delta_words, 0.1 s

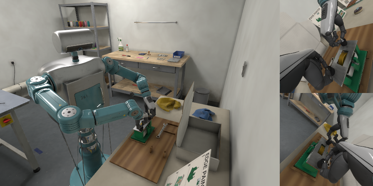R 3 607 744, 0 100 -1, 58 1 81, 2, tips 18 33 106, 18 57 108, 7 44 72. L 57 607 855, 0 100 1, -57 -1 82, 2, tips 18 -34 106, 19 -58 108, 7 -44 71. Base. Camera 721, -1 45 89, 100 2 0

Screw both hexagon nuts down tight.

R left 1 down 1 tipaway 1 cw 21 close 2t500506497i501493496m500500497 L near 1 cw 21 close 2t501493496i501507497m500500497 B500500500
